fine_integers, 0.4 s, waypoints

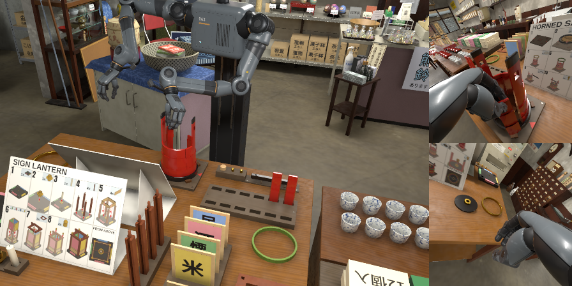R 495 -372 208, 0 0 -100, 94 -34 0, 17, tips 17 30 123, 25 64 125, 6 63 125, -13 40 67. L 574 30 199, 36 -5 -93, -31 -95 -7, 2, tips 16 -38 123, 24 -57 124, 6 -56 124, -14 -42 56. Base. Camera 1705 810 938, -77 -38 -51, -46 88 4
49544,-37224,20785,25659,18047,3,1656,1664,3017,12332,2500,6353,12489,560,6291,12468,-1308,4002,6671,57422,3047,19925,-30342,5110,-5808,158,1625,-3801,12285,2435,-5652,12428,560,-5567,12434,-1353,-4246,5614,0,0,0

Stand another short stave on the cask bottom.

49524,-37188,20807,25658,18045,-2,1663,1659,3019,12313,2539,6420,12526,560,6296,12465,-1315,4002,6681,57676,3207,19829,-30321,5055,-5773,0,2063,-6601,10932,2336,-4259,11836,560,-4141,11679,-1342,-4250,5607,8,0,-3
